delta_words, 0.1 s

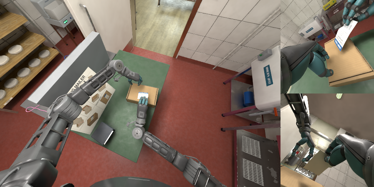R 17 618 236, 18 33 93, 6 -94 32, 0, tips 14 42 122, 21 51 125, 4 52 125, -12 48 122. L -41 659 379, 3 100 1, -100 3 6, 40, tips 15 -19 125, 21 -74 125, 4 -74 125, -13 -75 122. Base. Head 5 66. Camera 1663, 0 91 41, 100 0 0

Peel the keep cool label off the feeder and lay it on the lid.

R right 11 down 1 away 40 tipaway 0t505520490i498483492m501488493r500500500 L left 2 tipaway 0 open 1t499500500i500500500m499501500r499500500 B500500500
